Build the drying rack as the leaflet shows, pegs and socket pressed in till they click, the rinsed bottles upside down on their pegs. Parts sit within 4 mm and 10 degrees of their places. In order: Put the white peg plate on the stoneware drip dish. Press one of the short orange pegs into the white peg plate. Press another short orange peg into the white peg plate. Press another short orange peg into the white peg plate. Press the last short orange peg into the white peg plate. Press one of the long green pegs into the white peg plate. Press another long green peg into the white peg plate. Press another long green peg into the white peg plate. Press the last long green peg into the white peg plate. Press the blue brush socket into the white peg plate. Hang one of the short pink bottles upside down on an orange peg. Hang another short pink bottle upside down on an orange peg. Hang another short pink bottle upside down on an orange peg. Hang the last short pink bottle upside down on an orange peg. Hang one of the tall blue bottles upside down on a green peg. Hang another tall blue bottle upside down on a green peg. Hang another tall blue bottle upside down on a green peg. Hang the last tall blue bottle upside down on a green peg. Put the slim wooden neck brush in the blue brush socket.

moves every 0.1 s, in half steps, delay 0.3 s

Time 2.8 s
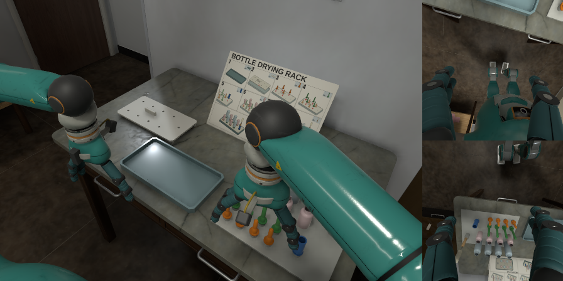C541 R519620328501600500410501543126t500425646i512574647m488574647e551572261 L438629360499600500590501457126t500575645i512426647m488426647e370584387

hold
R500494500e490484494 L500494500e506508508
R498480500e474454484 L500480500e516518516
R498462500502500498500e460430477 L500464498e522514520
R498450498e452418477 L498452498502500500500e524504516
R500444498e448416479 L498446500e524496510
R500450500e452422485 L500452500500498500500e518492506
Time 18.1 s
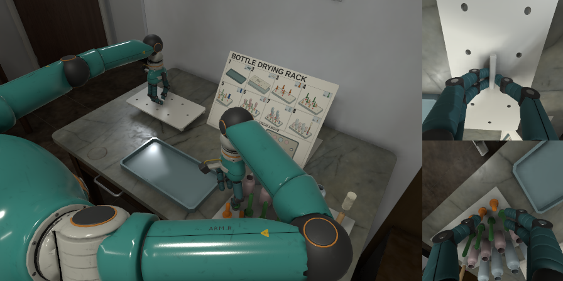C541 R512655376500600500467500594040t500471646i512528646m488528646e537596305 L451664506504600502560496580004t500510645i512489646m488489646e392608455

L515498404498500498500
L517498402
L515498402
L515498402
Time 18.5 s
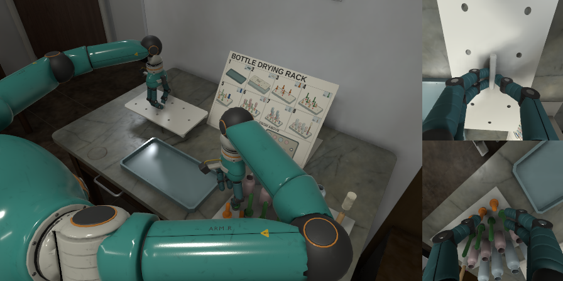C541 R512655376500600500467500594040t500471646i512528646m488528646e537596305 L453662489504600502560496580004t500510645i512489646m488489646e382608458

L515500402
L517498402
L517498402
L515498404
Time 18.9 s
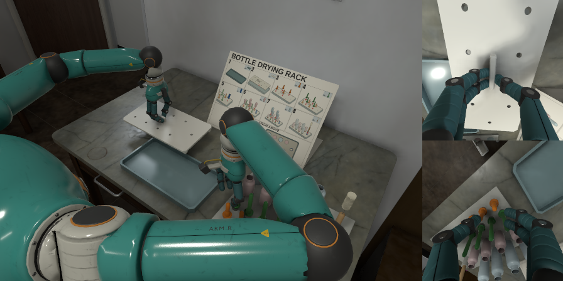C541 R512655376500600500467500594040t500471646i512528646m488528646e537596305 L457662465505600502560496580004t500510645i512489646m488489646e379610459

L515498402
L515498404
L515500404498498500500
L511512424
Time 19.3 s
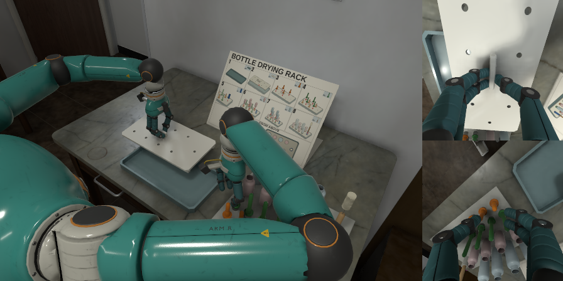C541 R512655376500600500467500594040t500471646i512528646m488528646e537596305 L459662446504600502560496580004t500510644i512489646m488489646e382611458

L507528446
L504526472
hold
hold
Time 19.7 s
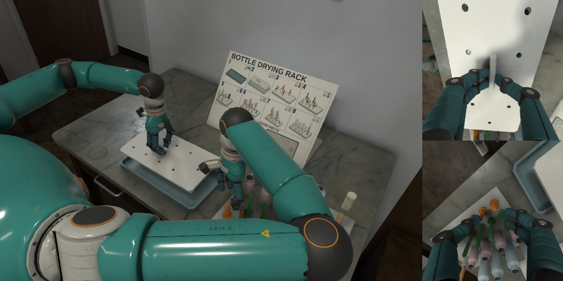C541 R512655376500600500467500594040t500471646i512528646m488528646e537596305 L462664428504600502559496581004t500510644i512489646m488489646e389612456

L502510498496502502500
L504522498494502504500
L504526498494502506500
L504524498494502506500
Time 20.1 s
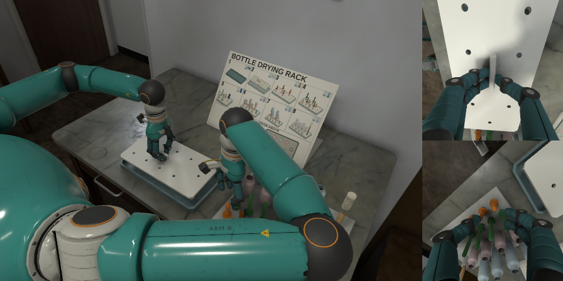C541 R512655376500600500467500594040t500471646i512528646m488528646e537596305 L462667425504600501559497580004t500510644i512489646m488489646e391615455

L502520498496500504500
L502516498498500502500
L500514500
L500512500
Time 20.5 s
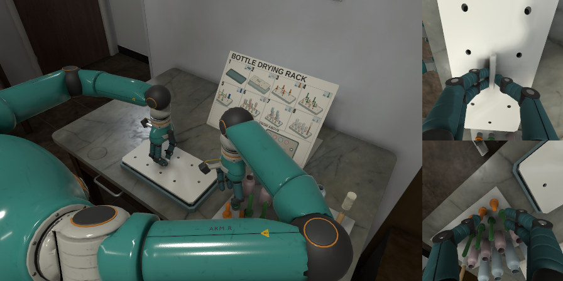C541 R512655376500600500467500594040t500471646i512528646m488528646e537596305 L463673425499600496560504580004t500510644i512489646m488489646e393618454

L500506500
L500502500t500475485m500523488
hold
hold
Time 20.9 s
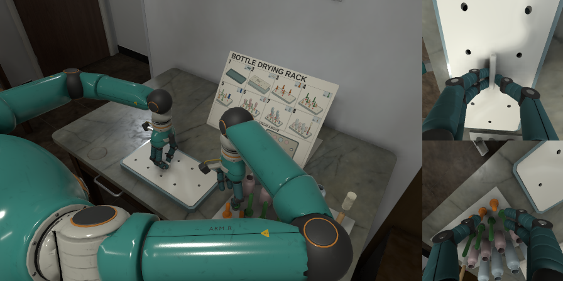C541 R512655376500600500467500594040t500471646i512528646m488528646e537596305 L463676425499600496560504580004t500510644i512489646m488489646e393620453

R500524502t500506500i500495500m500495500 Lt500487494i500512496m500512495
R500548502 L500500500t500499500i500501500m500501500
R500556502t500506500 Lt500501500i500499500m500499500
R500556500t500506500i500495500m500495500 L500494502t500502500i500497500m500497500
R500556500t500506500i500495500m500495500 L500466502t500503499i500497499m500497499
R500552500t500506500i500495500m500495500 L496438504500502500500t500508500i500492500m500492500
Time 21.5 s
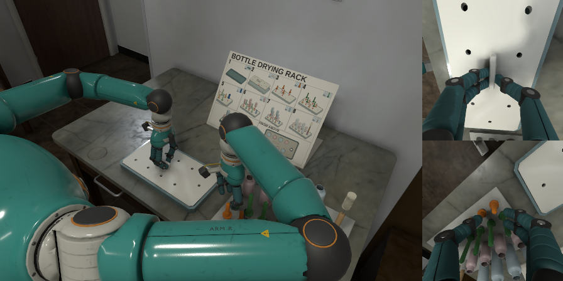C541 R512660376500600500467500594033t500475646i512525646m488525646e537599305 L463675425499600496560504580005t500511645i512489646m488489647e393619453

R500542498t500506500i500495500m500495500 L482432518500516500500t500517500i500485500m500485500
R500530498t500506500i500495500m500495500 L466440536502530500500t500519500i500483500m500483500
R500514502t500506500i500495500m500495500 L453452553502542500500t500514500i500487500m500487500
Rt500506500i500495500m500495500 L447464555500546500500
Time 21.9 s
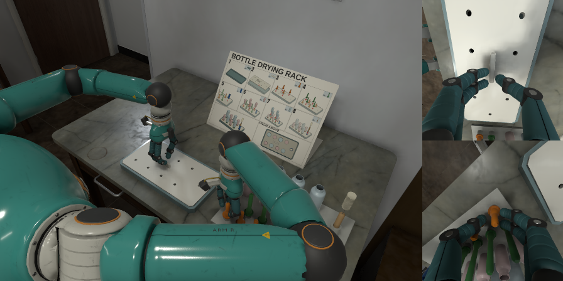C541 R512672376500600500467500594021t500481646i512520646m488520646e538604306 L463668425499600496561504579013t500515645i512485646m488484646e393616454

Rt500501500i500495500m500495500 L464482534500530500500
Ri500495500m500495500
Rt500505498i500499499m500499499 L502500502500502502500
Rt500511496i500497498m500497498 L502500500
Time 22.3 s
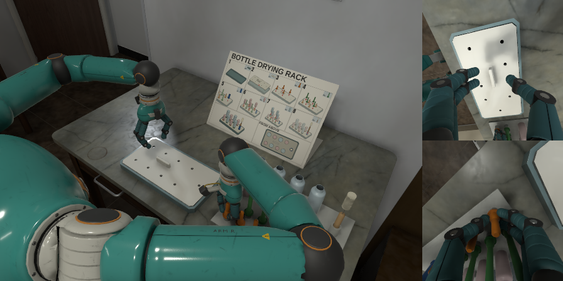C541 R512676376500600501467499594010t500487646i512515647m488514647e538606307 L452657436499600497582503557048t500533645i512468646m488468647e381609459

Rt500515494i500494497m500494497 L500500500500500500500
R500494498t500514494i500491497m500491497 L496498504500504500500
R500454500 L474486528500522500500
R500412502t500511495 L451474553500542498500
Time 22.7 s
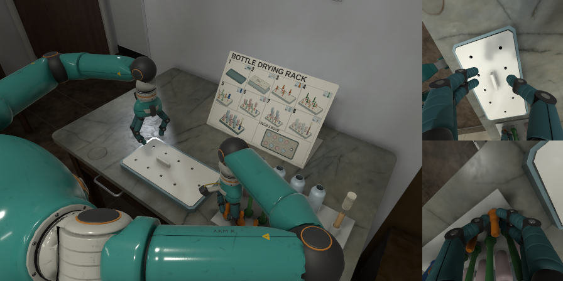C541 R512676376500600501467499594008t500489646i512514646m488514646e538606306 L452657436498600497584503555049t500533645i512467646m488467647e381609459

R498392502e498450494 L439468563500550498500
R494394504e496454506 L437468563502552500500
R474418518 L439468563502554500500
R452444537 L441468565502554500500
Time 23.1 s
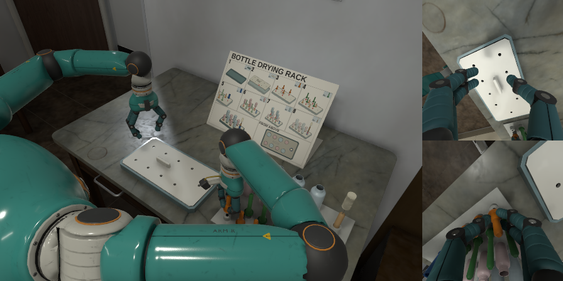C541 R512663376500600501467499594007t500490645i512514646m488514646e537599305 L445653444499600498594502535049t500533645i512467646m488467647e370606461

R431482551500500502500 L441472563500552500500
R419510559 L439468563500554500500
R415522561 L439468565500554500500
R415522561e479520602 L441468565502552500500
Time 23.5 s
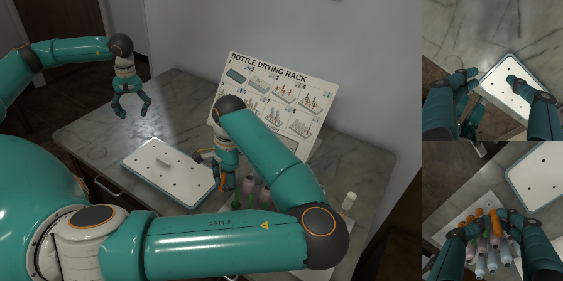C541 R505647381500600501467499594007t500490645i512514646m488514646e537597317 L431646458499600499600501496049t500533645i512467646m488467647e356601461

R415524561e471516600 L439468563502552500500
R415524561502500502500 L443470557500550500500
R415522561 L466482536500532500500
R415522561 L490496512
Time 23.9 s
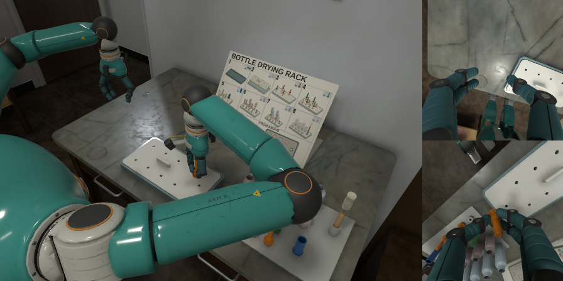C541 R486652395500600501467499594007t500490645i512514646m488514646e532602339 L418639472500600500590500457049t500533645i512467646m488467647e345598459

R417522559
R415522559
R417522559
R415522561504500502500
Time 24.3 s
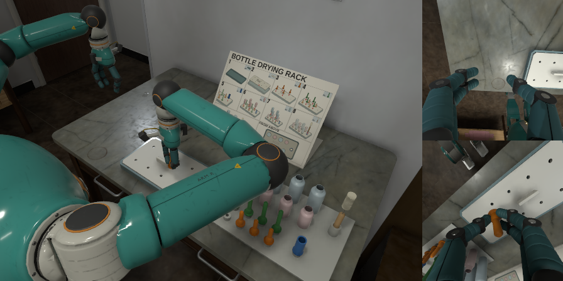C541 R469656406500600501467499594007t500490645i512514646m488514646e524605355 L412636479500600500580500440049t500533645i512467646m488467647e342596458

R415522561e427506563
R421526557
R435536547
R454544531i500490496m500490496
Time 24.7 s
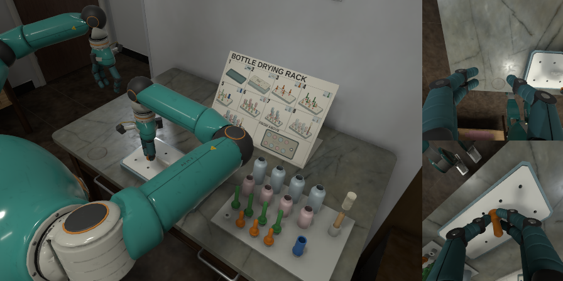C541 R450661420499600502467498594007t500490645i512514647m488514647e509609372 L412636479500600500580500441049t500533645i512467646m488467647e342596458

R478530514
hold
hold
R500500500
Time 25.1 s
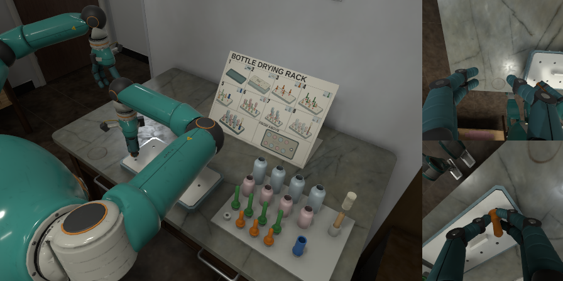C541 R435669430499600503467497594007t500490646i512514646m488514646e494613382 L412636479500600500580500441049t500533645i512467646m488467647e342596458

R500502502
R504508502502500498500
R508516502504500496500
R506520500
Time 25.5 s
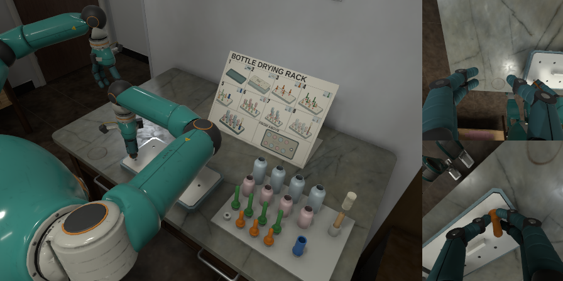C541 R435670430499600503467497594006t500490646i512513646m488514646e494613382 L412636479500600500580500441049t500533645i512467646m488467647e342596458

R502522498
R500524500
R500528498 L500500500
R502524498
